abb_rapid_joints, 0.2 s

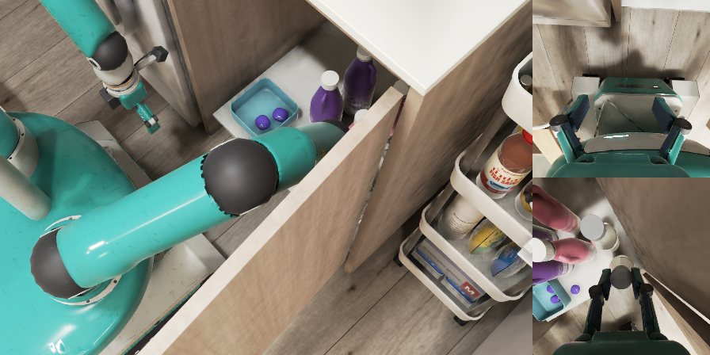R joints 16 41 101 -64 24 66, 563 -358 324, 30 -16 -94, -47 -88 0, 32. L joints -26 38 136 -53 23 78, 328 62 337, 0 0 -100, 0 -100 0, 96. Torso joints 46. Camera 158 -579 1432, 23 30 -93, 74 -68 -4
T_ROB_R: MoveAbsJ [15.8,41.5,100.8,-64.4,24.5,66.0], vmax, fine, tool0;
T_ROB_R: g_MoveTo 32.1;
T_ROB_L: MoveAbsJ [-25.7,38.5,136.4,-53.0,22.7,77.8], vmax, fine, tool0;
T_ROB_L: g_MoveTo 96.0;
Set_torso [45.5];

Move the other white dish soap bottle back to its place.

T_ROB_R: MoveAbsJ [16.1,41.9,101.0,-65.9,23.7,67.5], vmax, fine, tool0;
T_ROB_R: g_MoveTo 58.3;
T_ROB_L: MoveAbsJ [-25.7,38.5,136.3,-53.1,22.7,77.9], vmax, fine, tool0;
